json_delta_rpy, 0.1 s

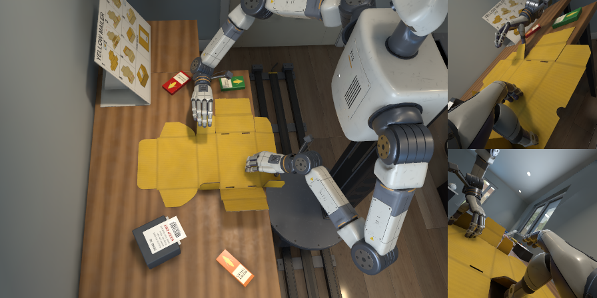R 507 -126 71, 3 79 -62, 3 62 79, 96, tips 15 -13 122, 21 106 124, 4 107 125, -12 107 122, -28 104 102. L 316 45 14, 10 -5 -99, -87 47 -12, 84, tips 16 4 124, 21 -96 126, 4 -95 125, -12 -96 122, -28 -97 106. Camera 568 620 1256, -8 -47 -88, -100 8 5

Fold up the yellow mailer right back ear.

{"right": {"position": {"x": 1.4, "y": 7.1, "z": 6.7}}, "left": {"position": {"x": -0.6, "y": 0.2, "z": 1.3}, "rotation": {"roll": 1.8, "pitch": 3.0, "yaw": 0.0}, "grip": 0.87}}
